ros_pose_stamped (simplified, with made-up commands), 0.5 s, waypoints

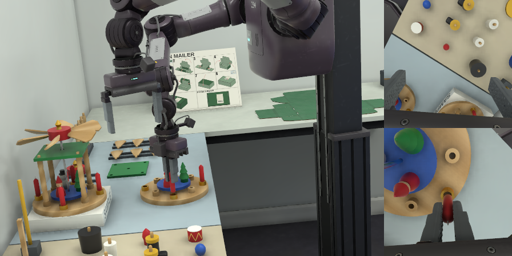R 409 14 81, 0 0 -100, -60 80 0, 13. L 504 271 320, 0 0 -100, 93 36 0, 110. Base. Camera 557 1578 649, -13 -96 -26, -98 16 -9
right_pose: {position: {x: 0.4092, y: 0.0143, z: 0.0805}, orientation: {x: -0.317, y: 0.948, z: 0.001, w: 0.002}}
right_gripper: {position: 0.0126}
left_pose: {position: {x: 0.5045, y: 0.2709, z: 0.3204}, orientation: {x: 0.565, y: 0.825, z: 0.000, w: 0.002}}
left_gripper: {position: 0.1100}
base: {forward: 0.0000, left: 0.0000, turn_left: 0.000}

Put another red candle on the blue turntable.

right_pose: {position: {x: 0.4096, y: 0.0139, z: 0.0641}, orientation: {x: -0.317, y: 0.948, z: 0.001, w: 0.002}}
right_gripper: {position: 0.0000}
left_pose: {position: {x: 0.5048, y: 0.2707, z: 0.3204}, orientation: {x: 0.565, y: 0.825, z: 0.000, w: 0.001}}
